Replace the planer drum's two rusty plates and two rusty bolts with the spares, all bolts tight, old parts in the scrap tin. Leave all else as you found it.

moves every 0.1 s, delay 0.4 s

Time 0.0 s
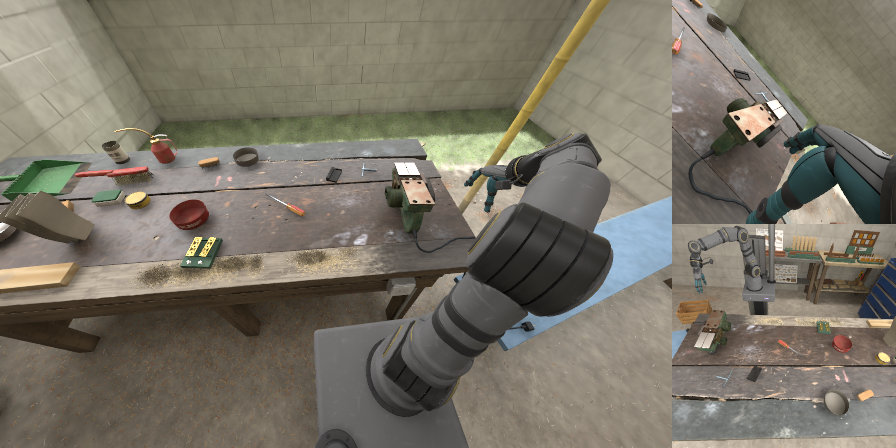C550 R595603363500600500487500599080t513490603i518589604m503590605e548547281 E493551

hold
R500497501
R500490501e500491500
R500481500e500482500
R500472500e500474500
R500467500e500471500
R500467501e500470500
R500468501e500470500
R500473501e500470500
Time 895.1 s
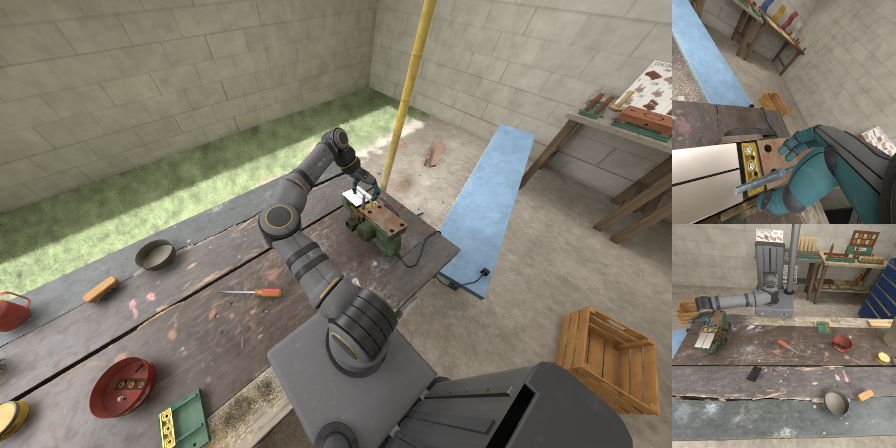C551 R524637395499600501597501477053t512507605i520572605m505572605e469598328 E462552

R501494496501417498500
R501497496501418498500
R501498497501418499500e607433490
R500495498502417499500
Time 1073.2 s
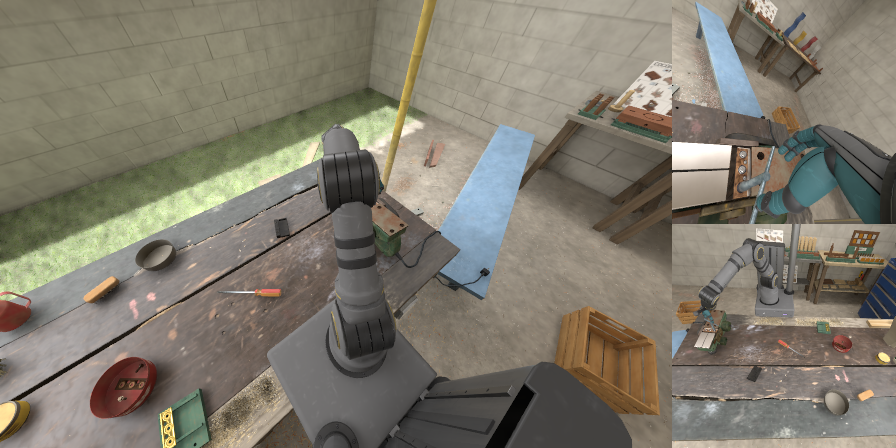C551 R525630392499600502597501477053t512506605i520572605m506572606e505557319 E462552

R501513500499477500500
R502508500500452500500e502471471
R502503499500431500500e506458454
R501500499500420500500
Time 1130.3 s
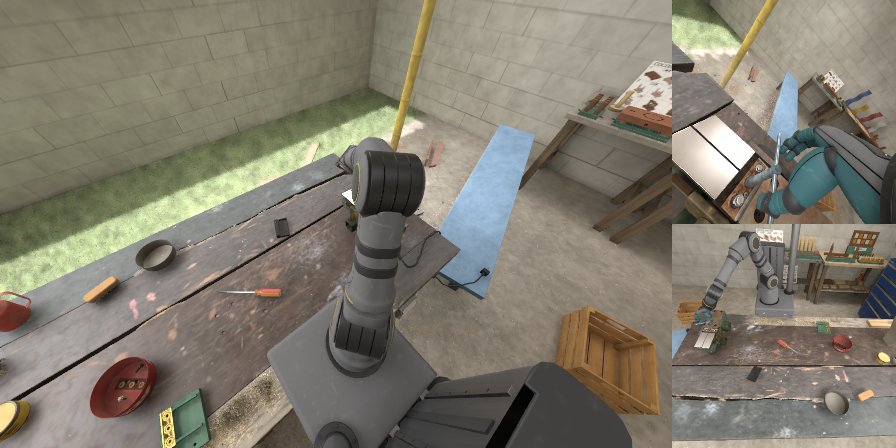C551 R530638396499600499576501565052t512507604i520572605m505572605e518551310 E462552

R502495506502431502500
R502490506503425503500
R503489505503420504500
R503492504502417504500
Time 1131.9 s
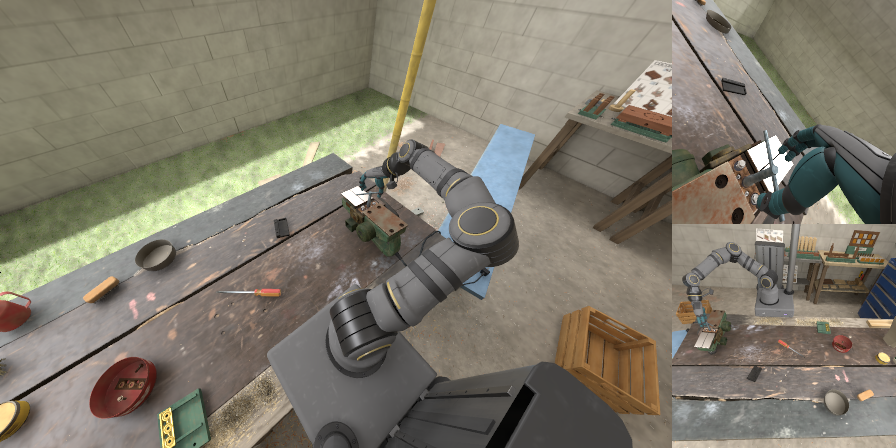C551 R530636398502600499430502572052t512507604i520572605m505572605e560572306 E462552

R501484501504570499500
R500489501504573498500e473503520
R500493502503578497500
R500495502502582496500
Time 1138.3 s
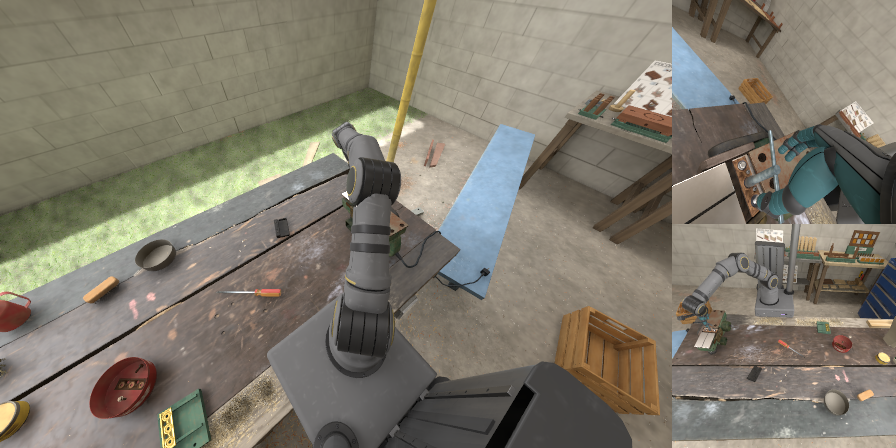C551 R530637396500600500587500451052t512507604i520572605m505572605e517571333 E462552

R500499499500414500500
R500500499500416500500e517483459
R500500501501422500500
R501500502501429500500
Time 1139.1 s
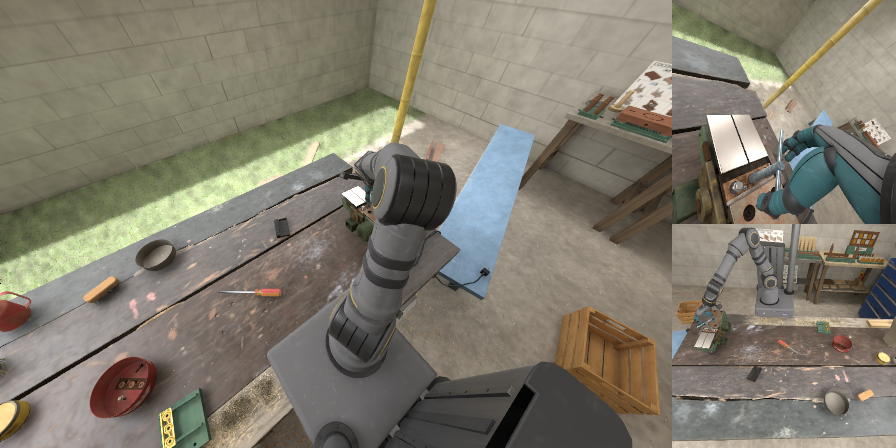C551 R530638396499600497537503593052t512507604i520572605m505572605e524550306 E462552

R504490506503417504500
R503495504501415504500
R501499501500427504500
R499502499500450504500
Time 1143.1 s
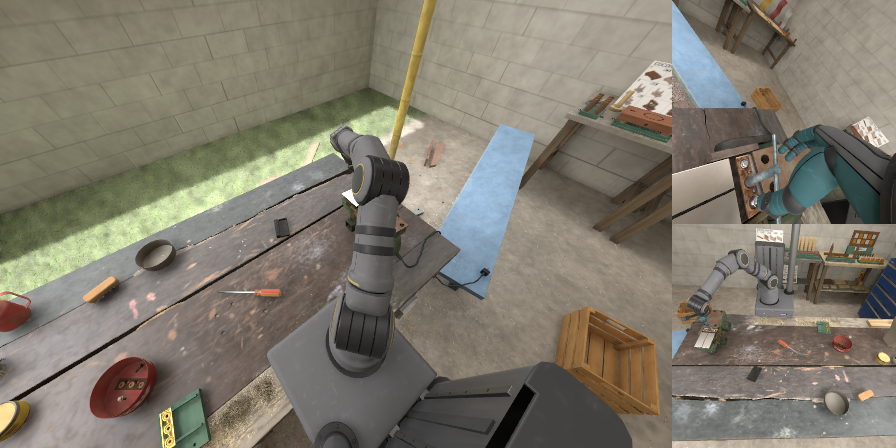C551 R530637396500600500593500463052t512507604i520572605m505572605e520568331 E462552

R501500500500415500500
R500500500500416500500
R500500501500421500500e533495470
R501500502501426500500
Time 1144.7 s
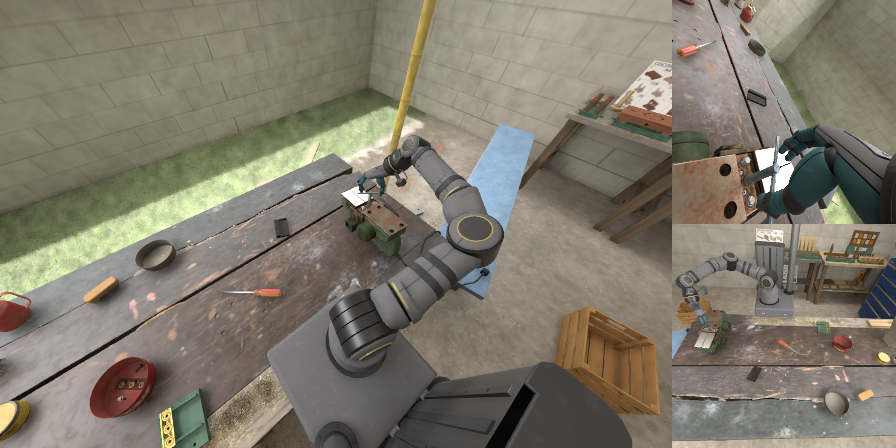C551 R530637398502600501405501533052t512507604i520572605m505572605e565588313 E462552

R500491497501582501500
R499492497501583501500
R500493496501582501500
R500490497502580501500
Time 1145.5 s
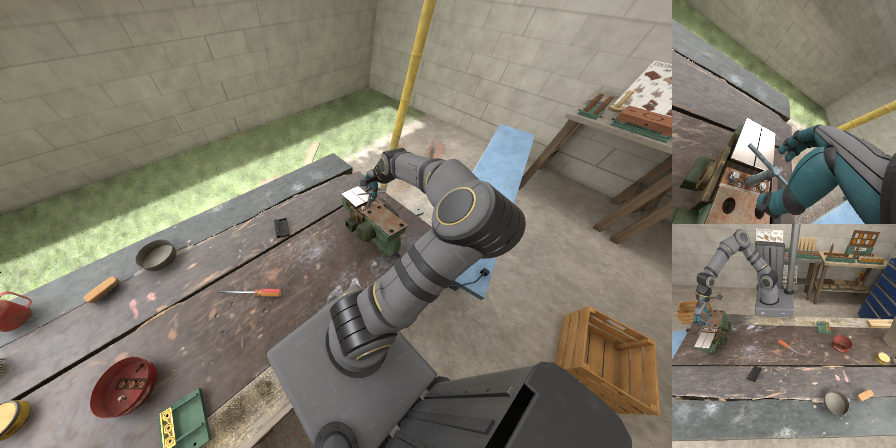C551 R530636396501600496493504600052t512507604i520572605m505572605e548559301 E462552

R499495502502587496500
R497498501501587496500
R496499500500587497500e490546563
R496500499499587498500e490554562
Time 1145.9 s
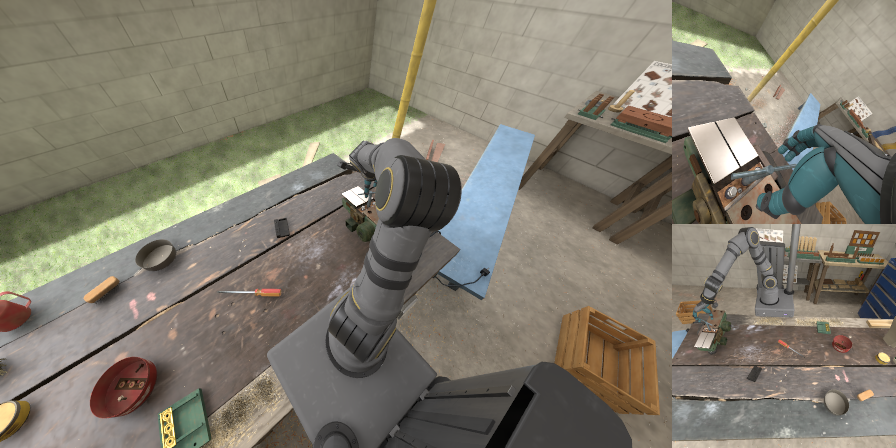C551 R530632396497600497570504571052t512507604i520572605m505572605e526550305 E462552

R496503498498573498500e492552551
R496508498498549499500
R496513498498526499500
R498517499
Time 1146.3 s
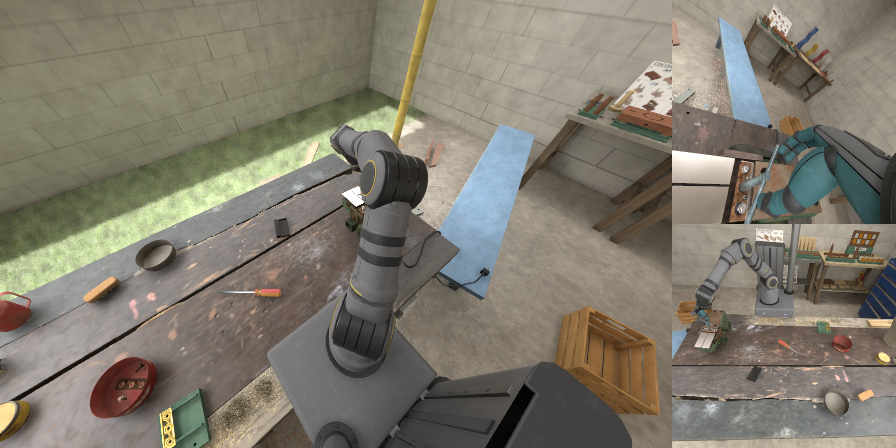C551 R530631397498600501599502489052t512507604i520572605m505572605e522559321 E462552

R499516500
R500511500
hold
hold
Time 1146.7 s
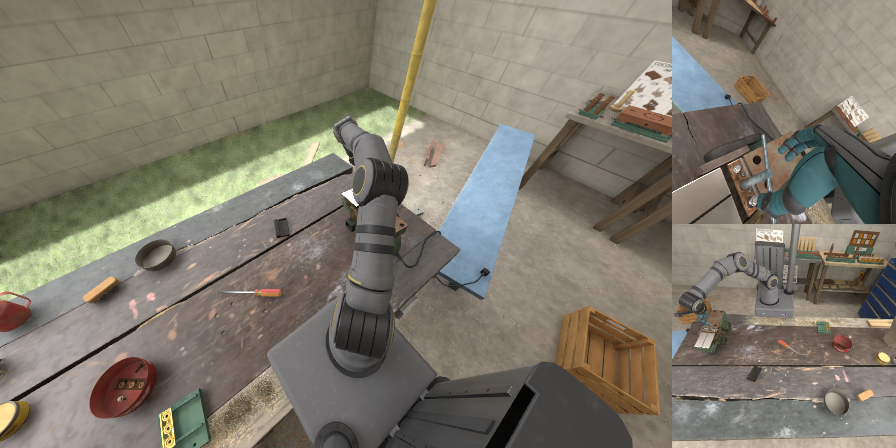C551 R529633396500600501580500440052t512507604i520572605m505572605e520571333 E462552

hold
hold
R500500500500475500500
R501500500500450500500e506464470
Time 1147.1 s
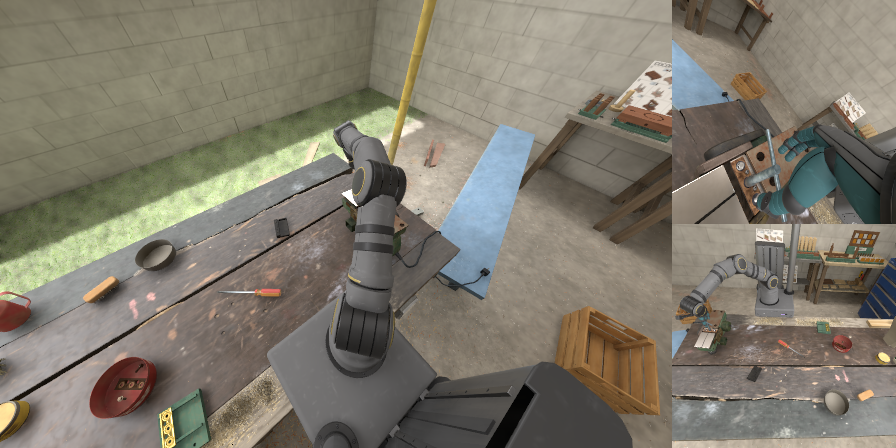C551 R529637396500600500579500439052t512507604i520572605m505572605e520573335 E462552

R502499499500428500500
R502499499500419500500
R501499499500416500500
R501499499500415499500e509462442
R501499499500414499500
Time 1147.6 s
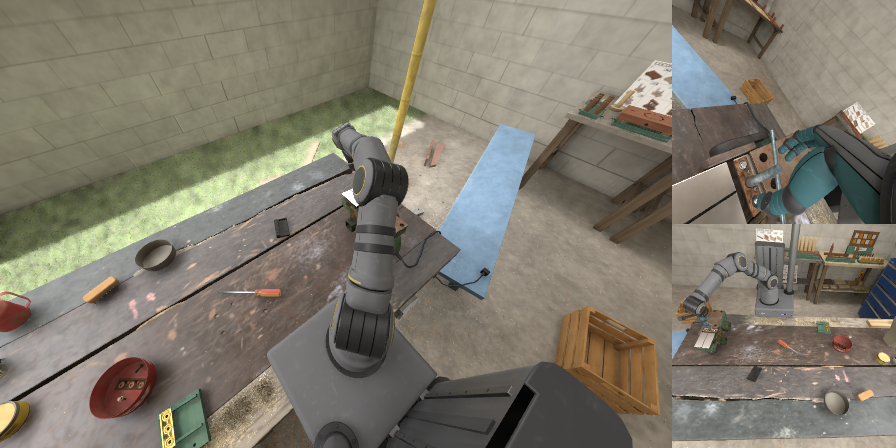C551 R530637396500600500588500453052t512507604i520572605m505572605e521570332 E462552

R500500499500414500500
R500500500500418500500e526491464
R500501502500422500500
R501499504501425500500
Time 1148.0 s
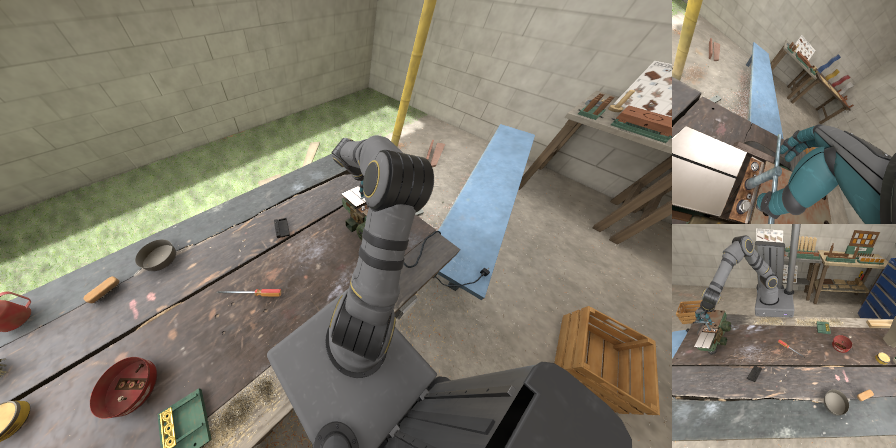C551 R531637397499600500593501536052t512507604i520572605m505572605e524556316 E462552

R502496505502425501500e605557486
R503492506503423503500
R504490506503421504500
R504492505503418504500
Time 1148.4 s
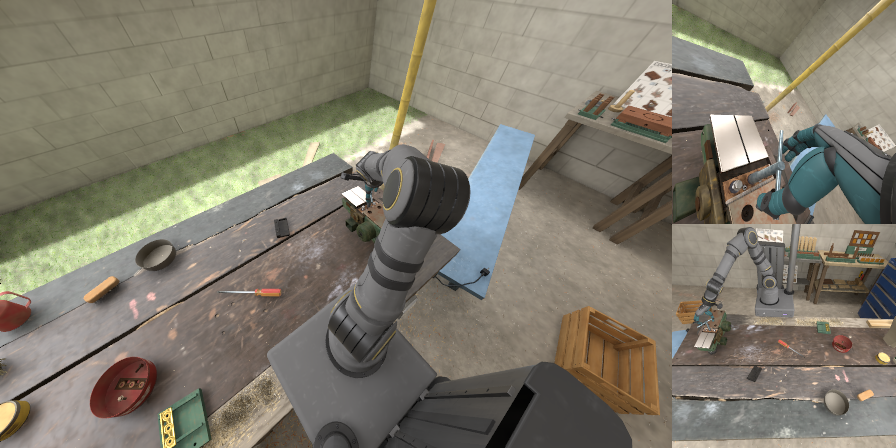C551 R530638396500600497532503595052t512507604i520572605m505572605e530551304 E462552

R502496503501416504500
R499500501500425504500
R498502500500448503500
R499502499499483503500
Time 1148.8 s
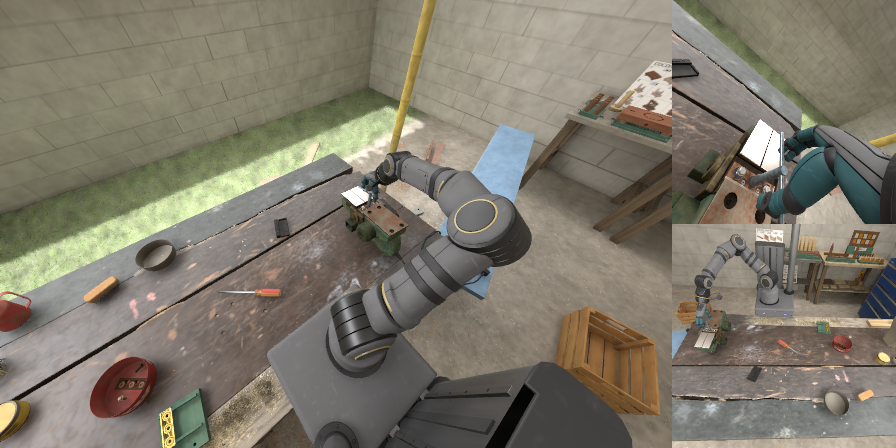C551 R529638397503600497455504589052t512507604i520572605m505572605e559570303 E462552

R500499499499523501500e507491481
R501496499499554500500
R501493498500573500500
R500491497501581501500
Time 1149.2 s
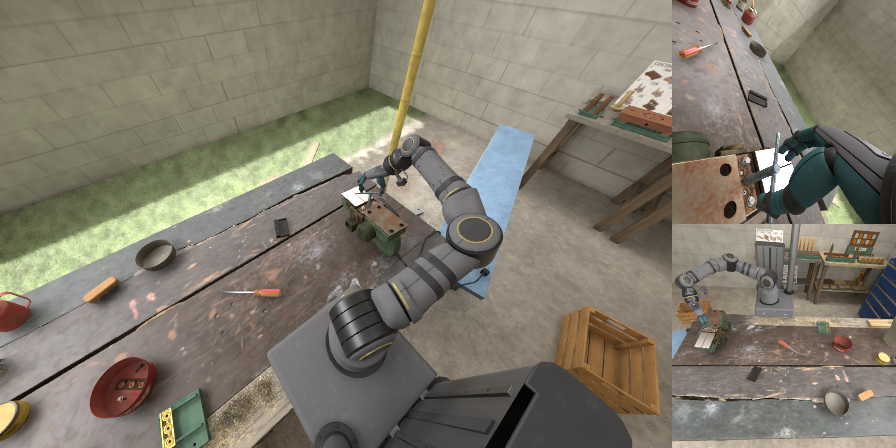C551 R530637398502600500405501532052t512507604i520572605m505572605e565591315 E462552

R500492496501583501500
R500493496501583501500
R500492496501582501500e388424498
R500488498503583500500e400451507
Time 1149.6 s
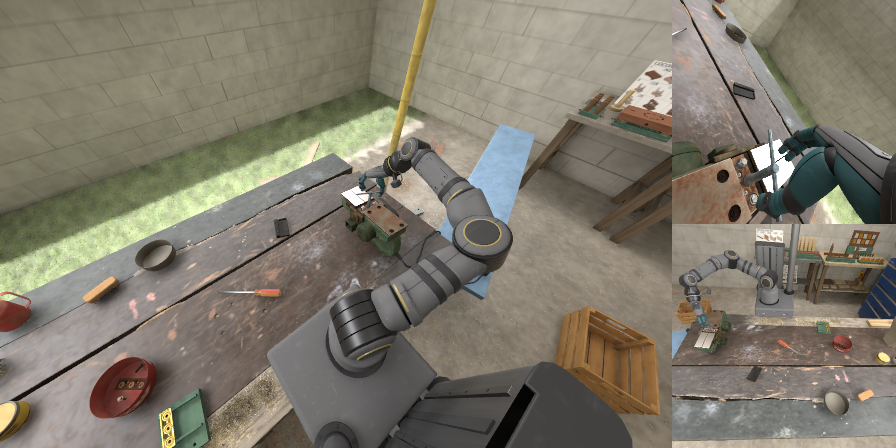C551 R530636398502600499422502562052t512507604i520572605m505572605e566584308 E462552

R501486500504584499500
R501487501504586498500
R501490501504587497500
R499494501502587496500e488525552
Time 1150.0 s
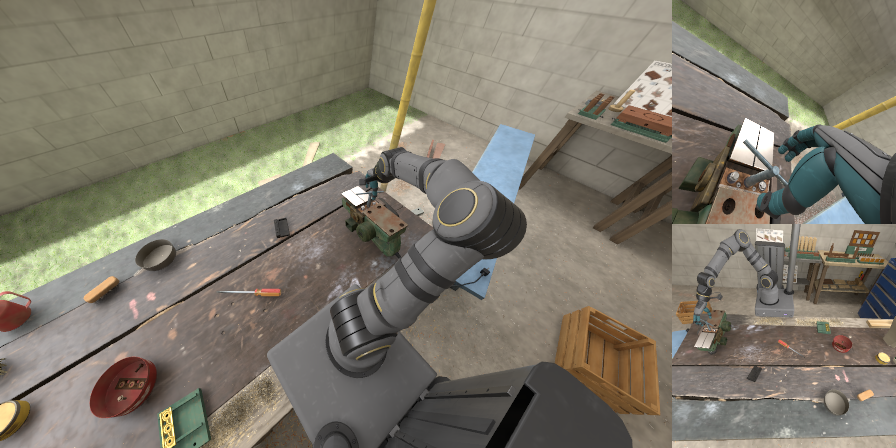C551 R530635396501600496496504600052t512507604i520572605m505572605e544556301 E462552

R498497501501587496500e491535560
R497499500500587497500
R496500499499587498500
R495502499498579498500
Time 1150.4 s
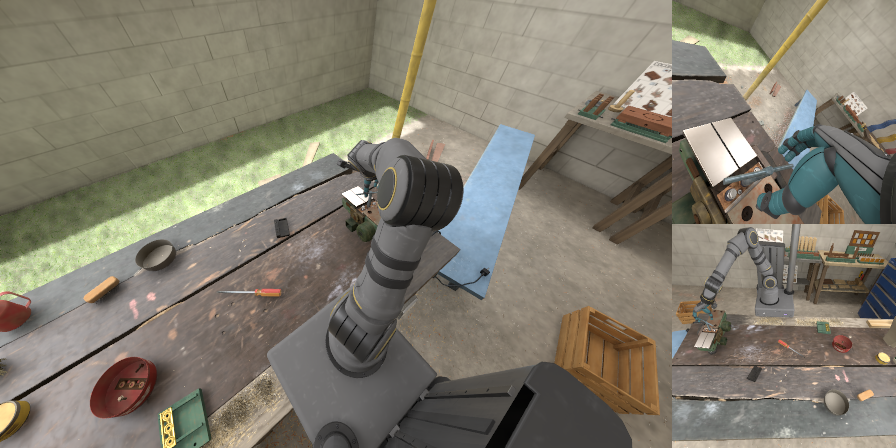C551 R530632396497600498574503567052t512507604i520572605m505572605e526551307 E462552

R495506498497556498500
R496511498498532499500e497529525
R498516498
R499517499499497500500
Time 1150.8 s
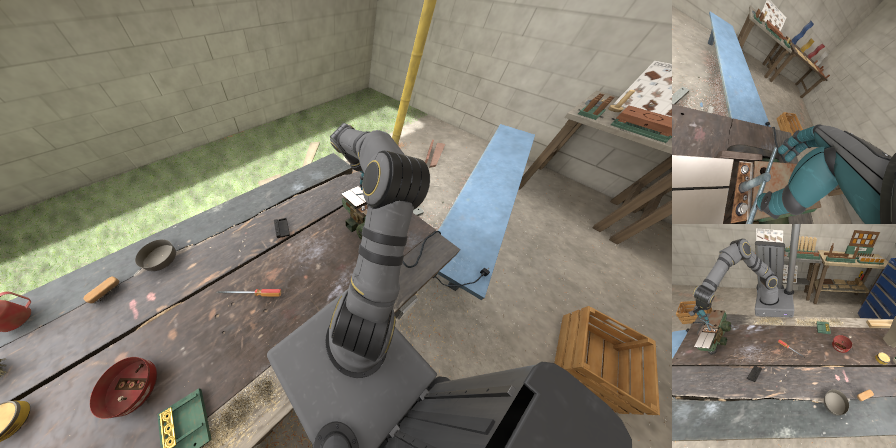C551 R530631397498600502599502484052t512507604i520572605m505572605e523562324 E462552

R500513500500472500500
R501507500500447500500e507466470
R502502499500428500500e510454455
R502499499500419500500
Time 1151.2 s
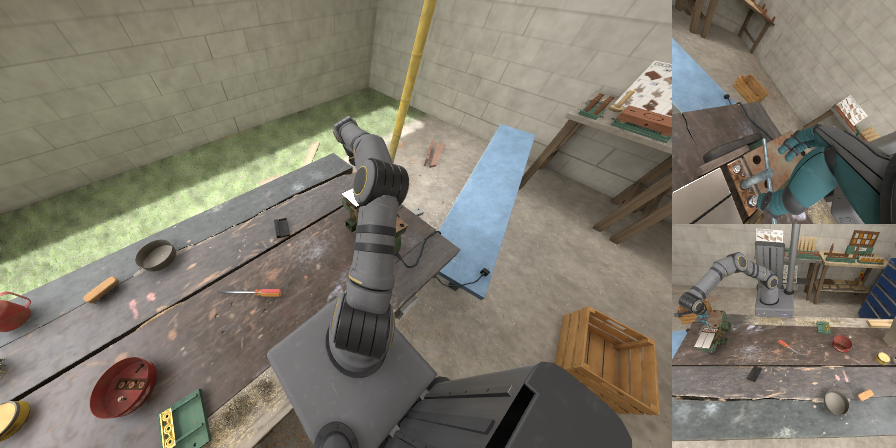C551 R529634396500600500580500440052t512507604i520572605m505572605e521572334 E462552

R501499499500415499500
R501499499500414499500
R501500499499414499500e510471446
R500500499499415500500
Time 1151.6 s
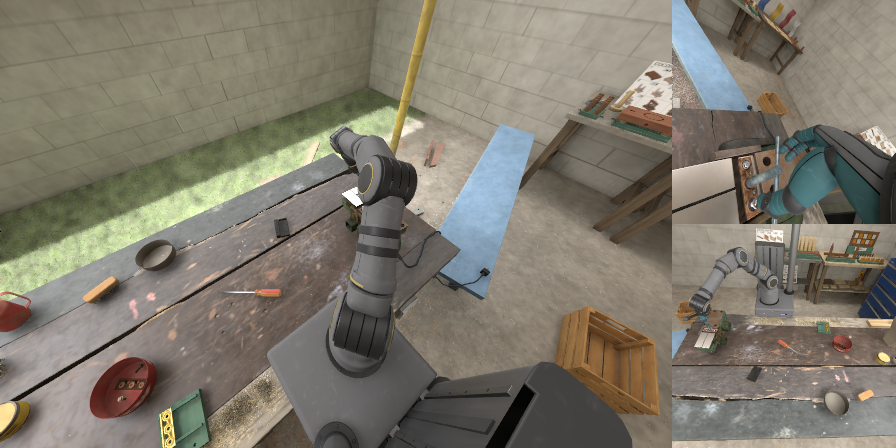C551 R530637396499600500597501475052t512507604i520572605m505572605e523566328 E462552

R500501500500418500500e534495466
R501501502501421501500
R501499504502423501500
R502495506503423502500
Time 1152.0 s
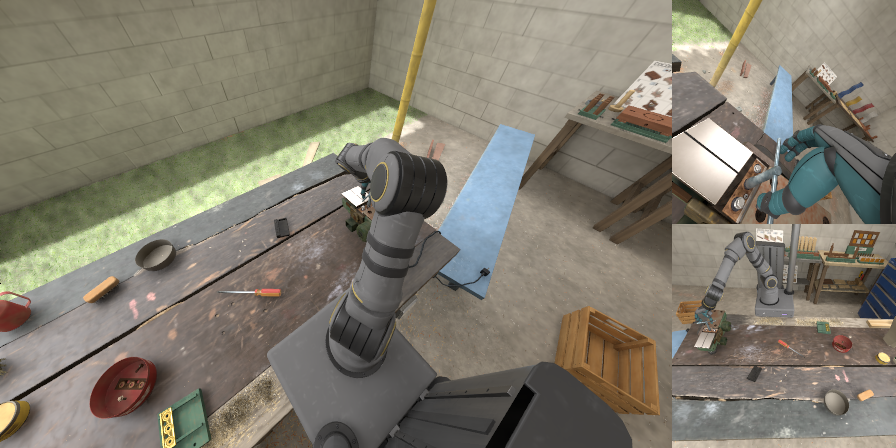C551 R531637396500600499580501559052t512507604i520572605m505572605e526553311 E462552

R503491507504422502500
R504491506503419503500
R503494504502417503500
R501498502500415503500e515581551
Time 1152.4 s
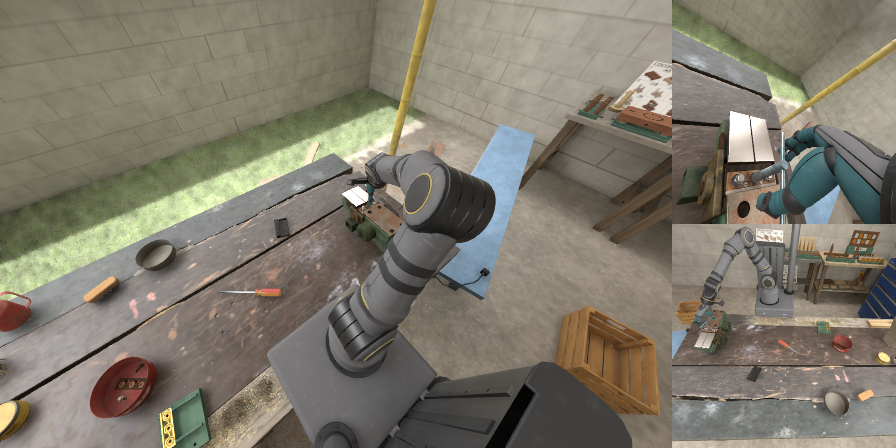C551 R530639396501600496508504600052t512507604i520572605m505572605e540554303 E462552

R499501501499431504500
R498502499499455504500
hold
hold
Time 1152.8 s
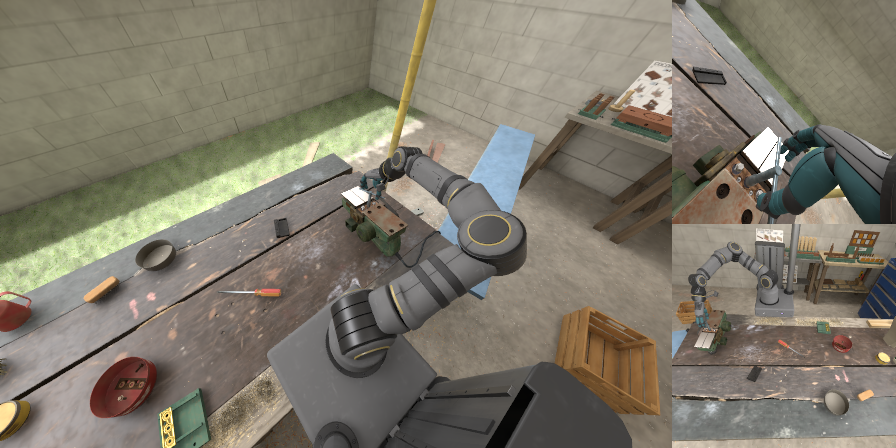C551 R530637398503600499433503574052t512507604i520572605m505572605e565580305 E462552

hold
hold
R500499501499525499500
R501497500500550499500
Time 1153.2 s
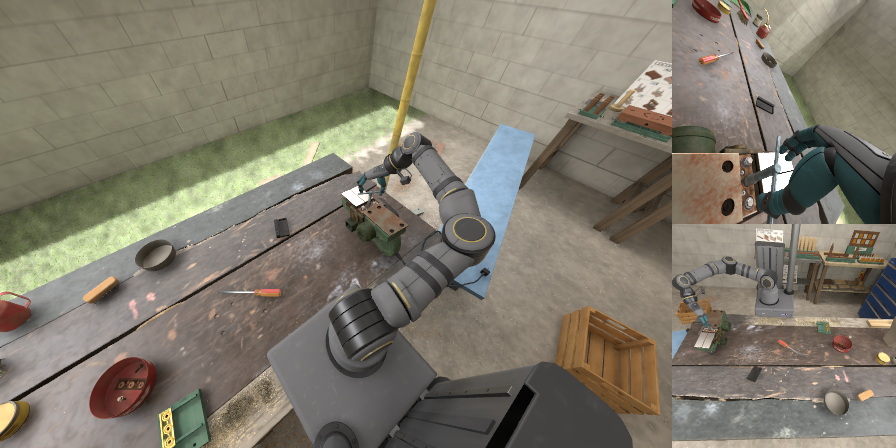C551 R530636398500600501403500524052t512507604i520572605m505572605e565593317 E462552

R502494499500572499500e505446447
R501492497501581500500
R500491497501583501500
R498493496501582501500
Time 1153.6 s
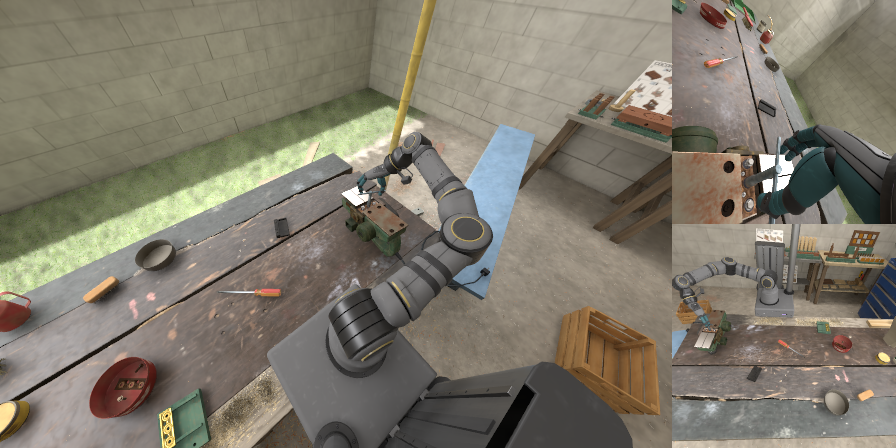C551 R530637398500600500403500525052t512507604i520572605m505572605e565593317 E462552

R499493496501583501500
R500490497502584500500e391436504
R501487498504586499500e414464513
R501486500505587498500e446489523
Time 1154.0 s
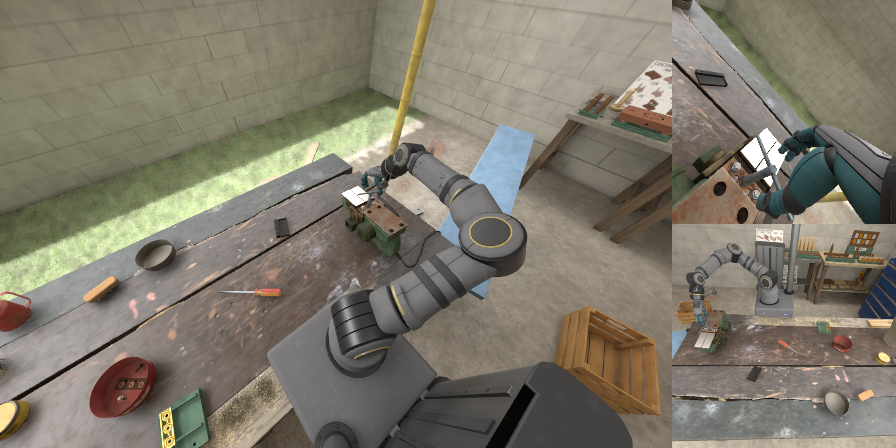C551 R530634398502600498448503585052t512507604i520572605m505572605e563574303 E462552

R500489501505587497500e471507536
R499493502503587497500e485521549
R498496501501587497500e490532558
R497499500500587497500e489541563
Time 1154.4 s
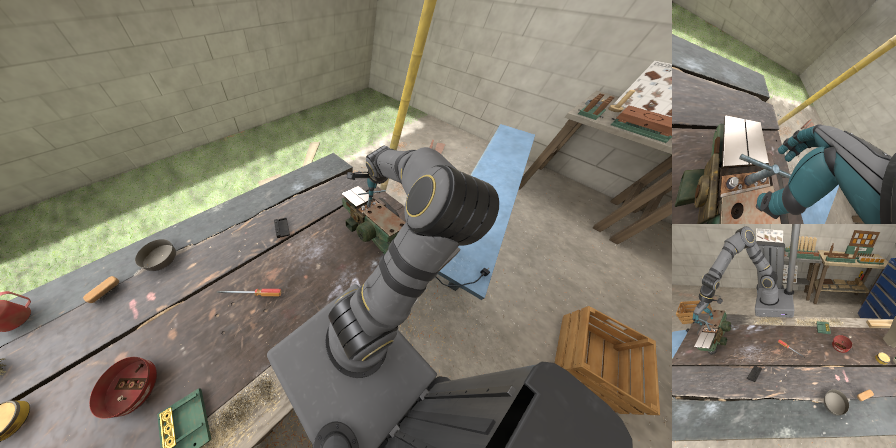C551 R530634396499600495531505595052t512507604i520572605m505572605e534551302 E462552

R496500499499586497500
R495502498498583498500
R495506498498563498500
R496510498498539499500
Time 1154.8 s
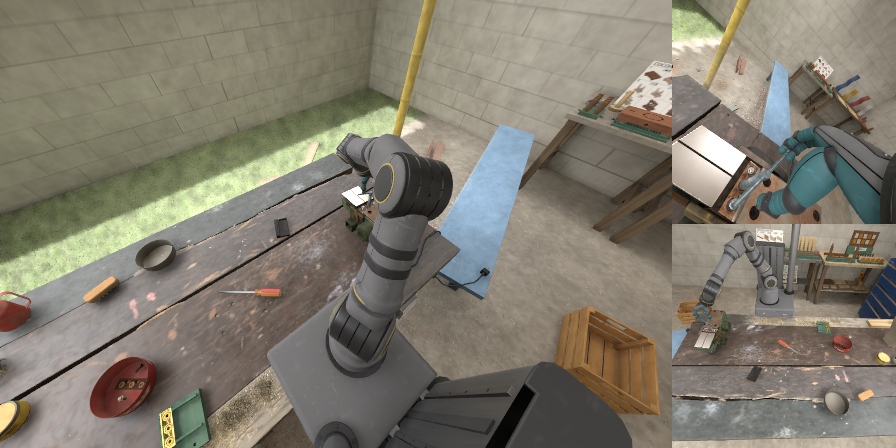C551 R530631397497600500594502535052t512507604i520572605m505572605e526555314 E462552

R497515499
R499517499499505500500
R500514499499491500500e505500499
R500509500499477500500
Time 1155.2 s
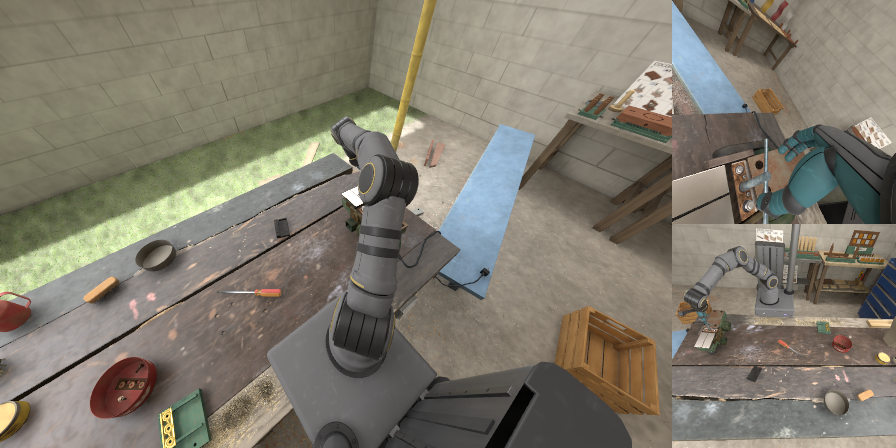C551 R530631396499600501588501452052t512507604i520572605m505572605e522569331 E462552

R501504499500466500500
R501500499500459500500
R501499499500447500500
R501499500500434500500e510461456
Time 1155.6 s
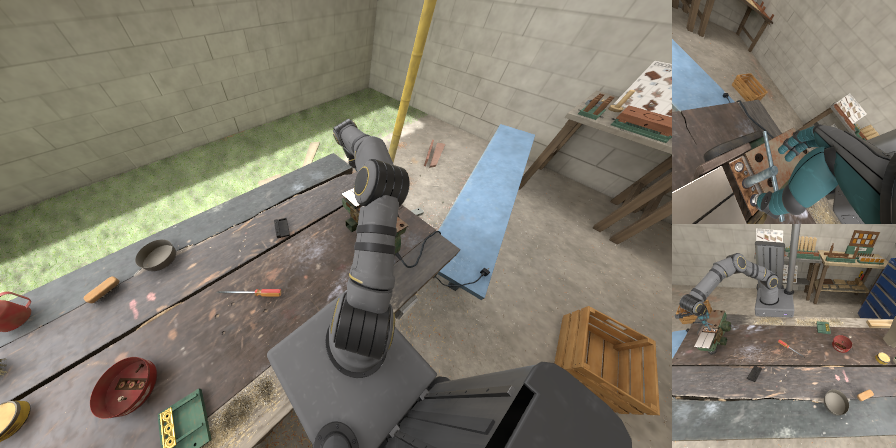C551 R529636396500600500580500441052t512507604i520572605m505572605e522573334 E462552

R502499500500423500500
R502499500500417500500
R501500500500415500500
R500500500500415500500e514478451
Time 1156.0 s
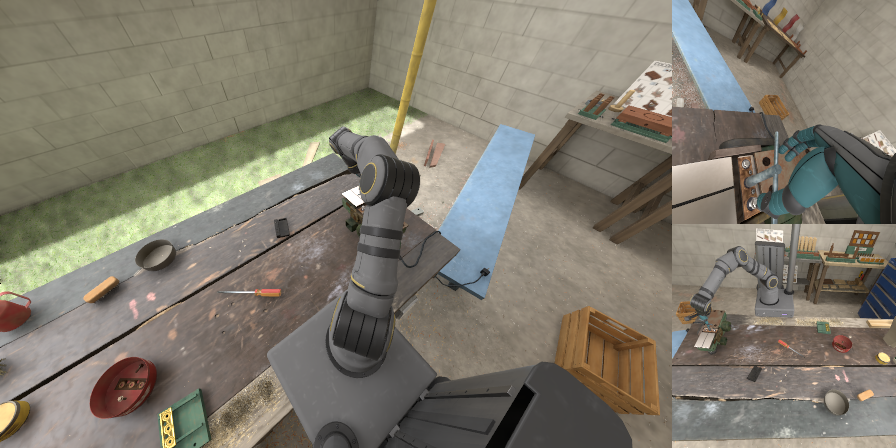C551 R530637396500600500597500476052t512507604i520572605m505572605e524566328 E462552

R500501500500417500500
R501501501500420500500e553508471
R501499503501422500500
R502496505503424501500
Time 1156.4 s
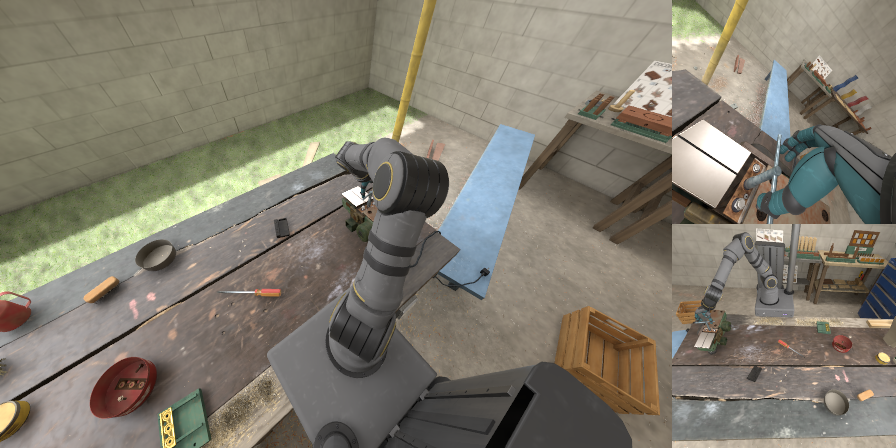C551 R530637397499600499584501554052t512507604i520572605m505572605e527554312 E462552

R503492506504423502500
R503491506503420503500
R503493505502417503500e555601528
R501497503500415504500e523589547
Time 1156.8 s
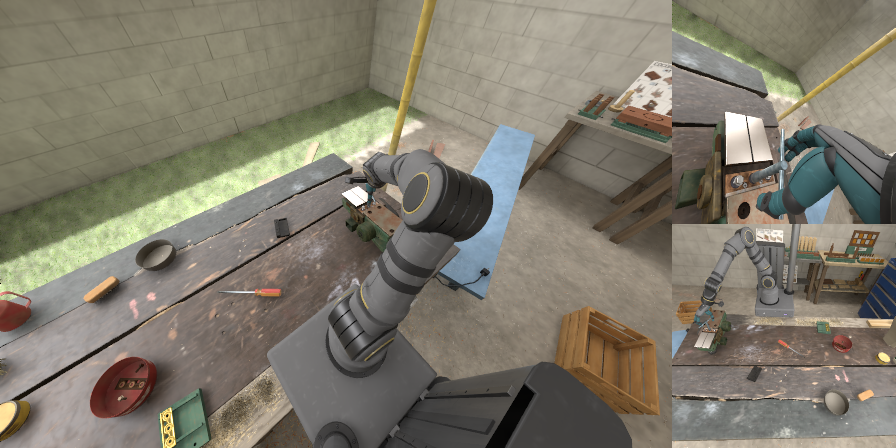C551 R530639396501600496514504599052t512507604i520572605m505572605e539554303 E462552

R499501501500425504500
R498503499499448504500
R499502499499483503500
R500500499499523501500
